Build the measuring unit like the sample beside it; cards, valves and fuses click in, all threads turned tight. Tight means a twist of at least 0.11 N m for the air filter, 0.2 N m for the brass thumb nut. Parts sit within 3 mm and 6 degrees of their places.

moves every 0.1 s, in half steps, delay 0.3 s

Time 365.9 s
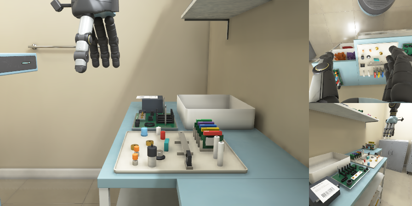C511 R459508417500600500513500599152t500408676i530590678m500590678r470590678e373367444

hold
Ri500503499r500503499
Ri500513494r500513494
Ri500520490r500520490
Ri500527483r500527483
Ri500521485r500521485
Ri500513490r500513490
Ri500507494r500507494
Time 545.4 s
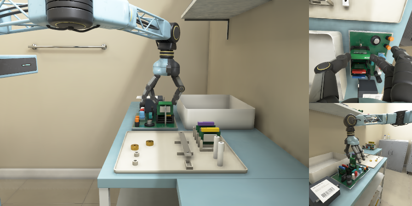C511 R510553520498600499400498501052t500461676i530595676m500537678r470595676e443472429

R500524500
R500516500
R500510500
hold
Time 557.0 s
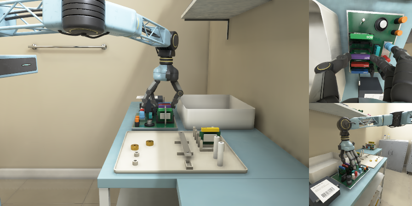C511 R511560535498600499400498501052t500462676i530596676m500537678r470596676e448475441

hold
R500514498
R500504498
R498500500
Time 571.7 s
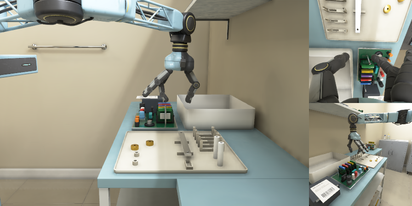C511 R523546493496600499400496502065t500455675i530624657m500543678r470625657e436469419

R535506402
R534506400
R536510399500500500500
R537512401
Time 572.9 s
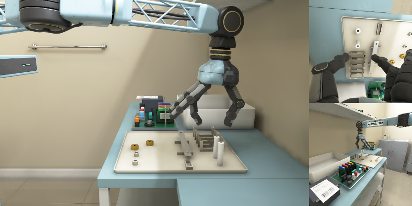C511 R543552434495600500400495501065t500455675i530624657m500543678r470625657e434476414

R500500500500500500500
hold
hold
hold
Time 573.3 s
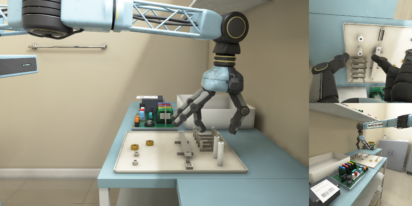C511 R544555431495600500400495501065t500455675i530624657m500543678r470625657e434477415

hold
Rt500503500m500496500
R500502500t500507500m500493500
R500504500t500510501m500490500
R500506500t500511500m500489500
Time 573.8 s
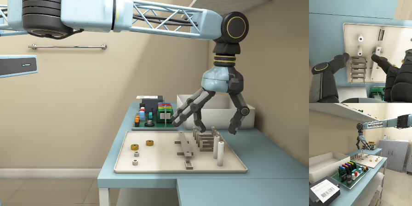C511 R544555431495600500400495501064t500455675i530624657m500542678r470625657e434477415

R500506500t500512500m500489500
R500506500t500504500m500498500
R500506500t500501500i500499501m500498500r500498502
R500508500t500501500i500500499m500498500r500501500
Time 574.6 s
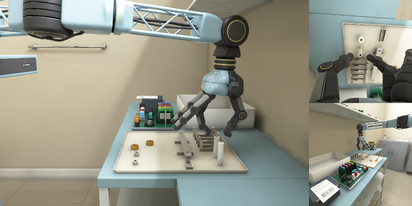C511 R544558431495600500400495501035t500469676i530623658m500528678r470625657e434478415

R500522500t500501500i500500501m500499500r500500499
R500520500t500501500i500499501m500498500r500500499
Ri500498502r500500499
R500502502t500501500i500501500m500500499r500503497
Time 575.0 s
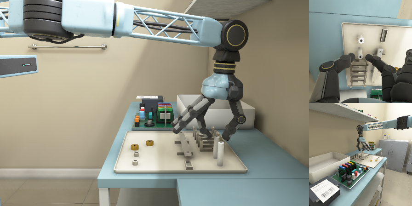C511 R544562431495600500400495501028t500472676i530624657m500524678r470623658e434480415

Rm500501500r500503497
Rt500501500m500501500r500503497
Rt500501500m500499500r500506495
Rt500504500m500495500
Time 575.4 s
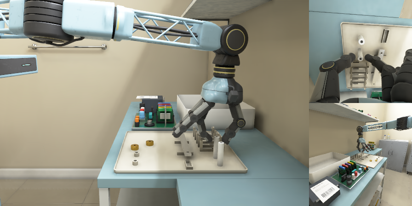C511 R544563431495600500400495501026t500473676i530625657m500523678r470619662e434481415

Rt500504500
Rt500504500m500496500
Rt500504500m500495500
Rt500504500
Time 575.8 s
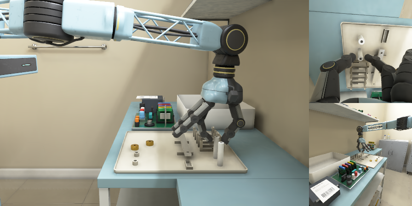C511 R544563431495600500400495501022t500476676i530624658m500521678r470623658e434481415

Rt500504500m500495500
Rt500501500m500499500
Rt500505498i500499501m500490496r500498501
Rt500511496i500495504m500482492r500494505
R500498500t500514494i500491507m500477489r500493506
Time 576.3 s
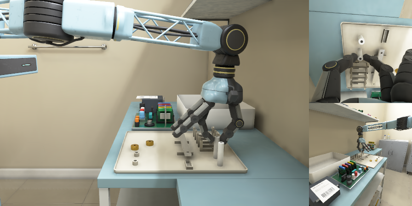C511 R544563431495600500400495501013t500480676i530624658m500516679r470625657e434481415

R500484500i500492506m500479490r500492506
R500468500t500515494i500492506m500478490r500492506
R500460500i500492505r500492506
R498460502i500492505r500492505
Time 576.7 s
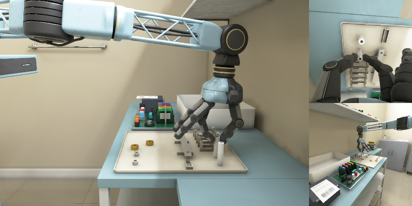C511 R544562431495600500400495501010t500481675i530616664m500514677r470617663e434480415

R494466518i500492505r500492505
R489468540i500492505r500492505
R484472563i500492505r500492505
R478476581e498486498
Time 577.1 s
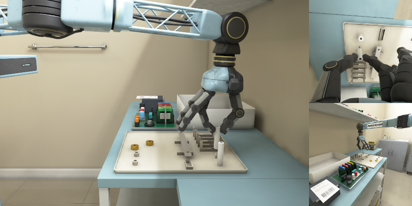C511 R544555432495600500400495501010t500481675i530607670m500514677r470608670e434477415

R474478594e500492502
R472478601
R473480605
R471482605
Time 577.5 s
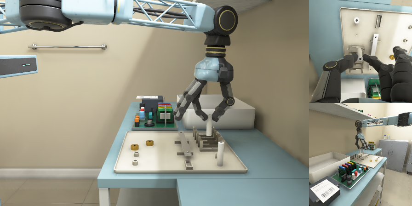C511 R540549446495600499400495501010t500481675i530599675m500514677r470600675e433473414

R471484605
R473484605
R473484605e519494530
R471484605e520494532
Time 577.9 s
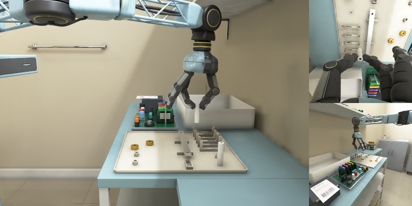C511 R533545472495600499400495501010t500481675i530598675m500514677r470599675e435469418

R471486605e523494538
R473484605e524492542
R471488607e525494546
R471488607e523496546
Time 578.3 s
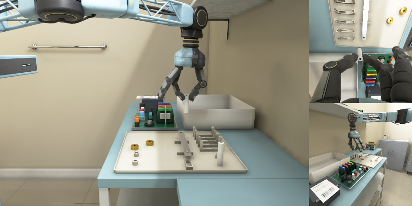C511 R528541495495600499400495501010t500481675i530598675m500514677r470599675e440466425

R471488605
R471488605
R471490605
R473490605e525498562
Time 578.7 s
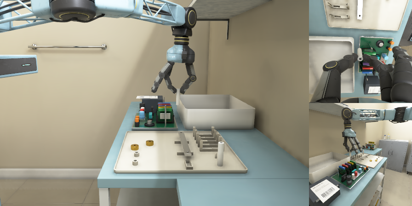C511 R522539518495600500400495501010t500481675i530598675m500514677r470599675e445465435

R474492600e522502561
R474494594e520500559
R476494582e516498554
R479498570
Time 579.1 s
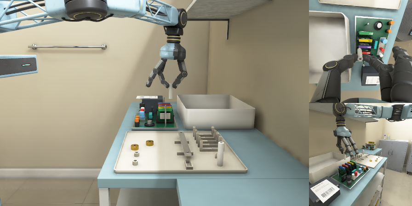C511 R516537538495600500400495501010t500481675i530598675m500514677r470599675e449464445

R485506553
R490510537
R496508517
hold
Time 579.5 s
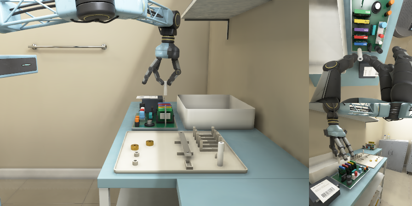C511 R511537556495600500400495501010t500481675i530598675m500514677r470599675e453463459

hold
hold
hold
hold
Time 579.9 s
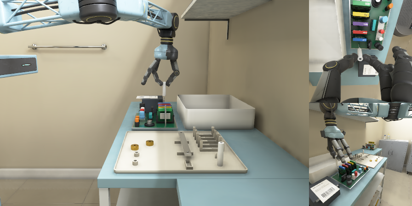C511 R511538558495600500400495501010t500481675i530598675m500514677r470599675e453464460

hold
R498504498
R498506498
R498508500
R500510500
R500522500
R500534500
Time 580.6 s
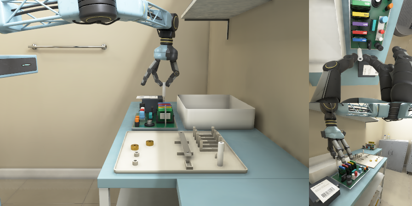C511 R511538558495600500400495501010t500481675i530598675m500514677r470599675e453464460

R500538500
R500538500
R500540498e502526498
R500540498e502528498
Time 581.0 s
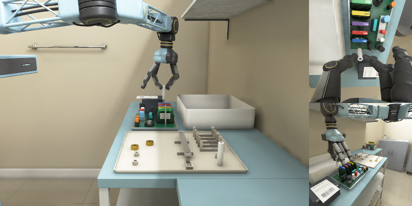C511 R511543558495600500400495501010t500481675i530598675m500514677r470599675e454466460

R500538500e502528500
R498538500e499522496
R498538500
R500536500
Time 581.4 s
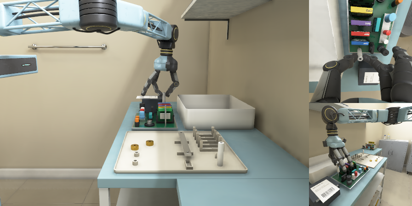C511 R511552558495600500400495501010t500481675i530598675m500514677r470599675e454472460

R500524500
R500512500
R500502500502500498500
hold
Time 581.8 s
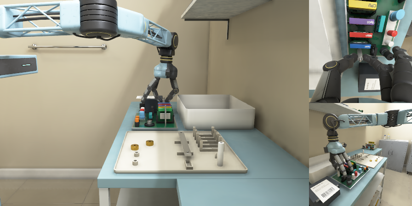C511 R511560558495600500400495501010t500481675i530598675m500514677r470599675e454476460

hold
hold
R500500500500496500500t500511496m500484494
Rt500504499m500494498
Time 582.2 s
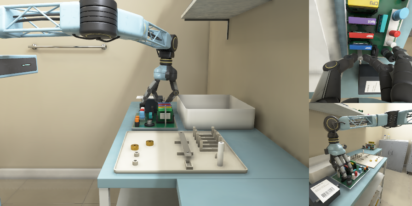C511 R511561558496600501400496501010t500481675i530598675m500514677r470599675e454477460

Rt500499500m500500499
R500500500500498500500m500500499
Rt500499500m500500499
Rt500499500m500501500
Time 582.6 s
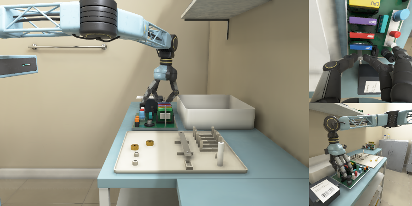C511 R511561558496600500400496499011t500481676i530598675m500515678r470599675e454477460

R498498500500504500500t500497500m500502500
R498496500t500494500i500509495m500506501r500508495
R500490500500502500500i500515491r500514491
R500484498500502500500t500497500i500518488r500515490
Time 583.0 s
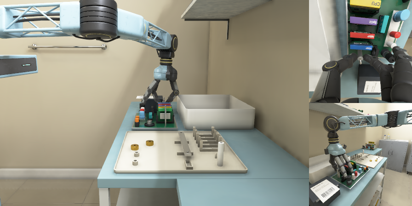C511 R511561558496600500400496499015t500479676i530598675m500517677r470599675e454477460

R500476498i500516488m500502500r500515489
R500466498i500510492r500512490
R501458496i500507494r500509493
R503456487r500505496
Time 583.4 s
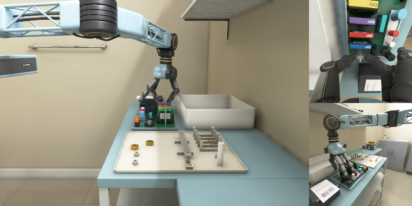C511 R511560558496600500400496501025t500474676i530612667m500522678r470611668e454476460

R509462461i500503497e491484471
R516470435r500501499e487490454
R523478413e482490440
R525484402e479494435
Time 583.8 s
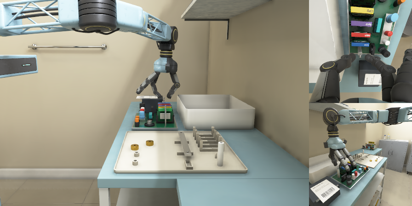C511 R511551557496600500400496501026t500474676i530623659m500523678r470624658e454471459

R524490398
R526492398
R526492398
R526496398
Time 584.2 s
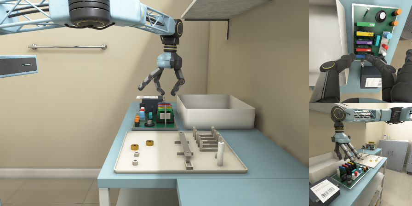C511 R516546537496600501400496501026t500474676i530625657m500523678r470625657e449469443

R526498398e476500450
R524500398e477506452
R524500398e478504456
R526500398498500500500e479502462
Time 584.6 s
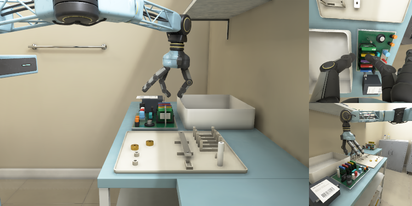C511 R521545515496600501400496501026t500474676i530625657m500523678r470625657e443467431

R526502398e477504462
R524504400
R524502398
R526502398
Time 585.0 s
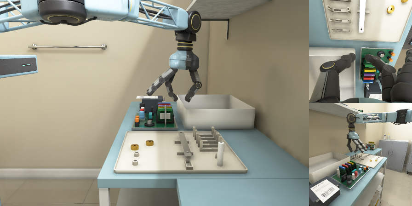C511 R526545495495600500400495501026t500474676i530625657m500523678r470625657e439468423

R526506398
R526508398e487512478
R524508398
R524510398
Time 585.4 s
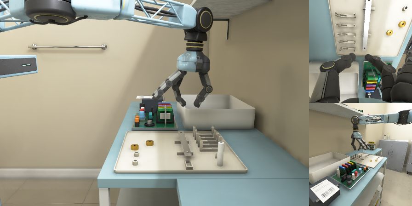C511 R531545473495600500400495501026t500474676i530625657m500523678r470625657e434469416

R524512400
R526512400
R525514404
R523516413
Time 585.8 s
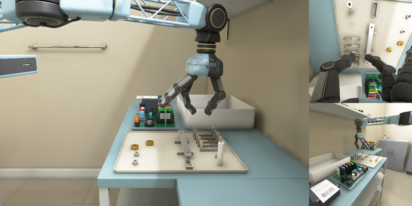C511 R536547451495600500400495501026t500474676i530625657m500523678r470625657e431471412

R520516426
R516518437
R510522453
R507524468
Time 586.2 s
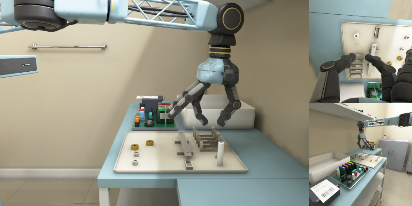C511 R542551428495600501400495501026t500474676i530625657m500523678r470625657e432474412

R505514485
hold
hold
hold
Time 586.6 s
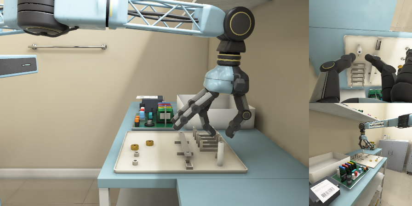C511 R544555419495600500400495501026t500474676i530625657m500523678r470625657e432477413

hold
hold
hold
R500522500
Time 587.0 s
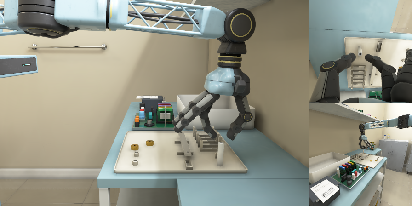C511 R544555418495600500400495501026t500474676i530625657m500523678r470625657e433477413

R500540502
R500540502
R500526500e502522502
R498512500
hold
